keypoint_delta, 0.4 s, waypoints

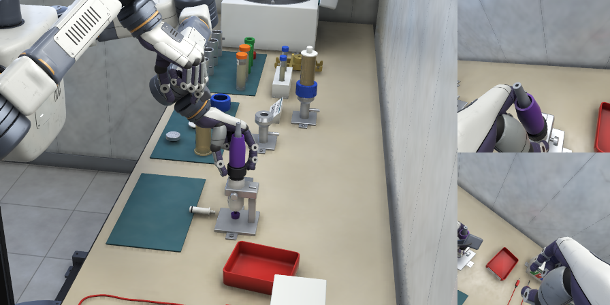R -70 522 1178, 0 100 0, 99 0 -15, 15, tips 15 26 124, 15 68 125, 6 44 74, -10 40 66, -22 39 59. L 34 754 1341, 19 91 -36, -88 0 -48, 47, tips 15 -16 124, 24 -77 126, 6 -77 126, -10 -42 57, -22 -40 52. Camera 897, 1 47 88, 100 -2 0

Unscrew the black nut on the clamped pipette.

R500499501500501500500501500t500500500i500500500m500500500r500500500l501500500 L539500505418500546429500441t500500500i499500500m500500499r500502509l501501507
